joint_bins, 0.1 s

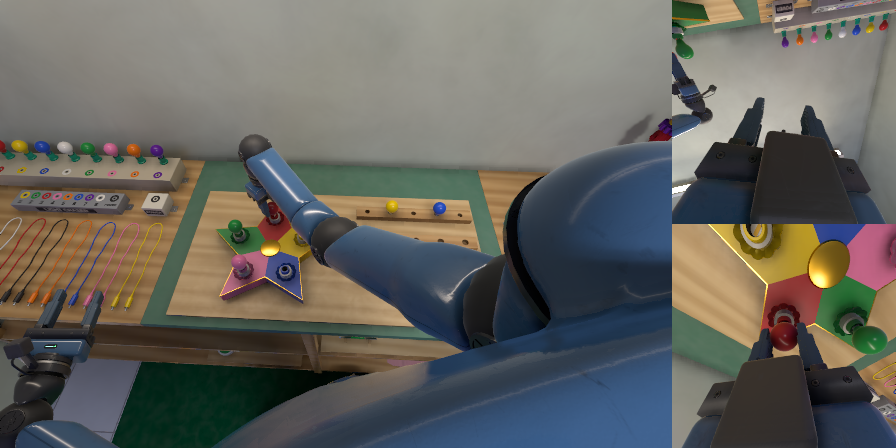R joints -8 42 53 0 -95 170, 665 -132 893, 1 0 -100, -32 95 -1, 37. L joints 36 -5 107 76 -60 87, 547 321 1006, 92 -37 -10, 38 86 33, 54. Torso joints 700. Base. Camera 91 -34 1617, 49 -27 -83, -48 -88 0

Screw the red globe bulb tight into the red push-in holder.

128 128 129 128 128 128 146 128 128 128 128 128 128 147 128 128 128 128
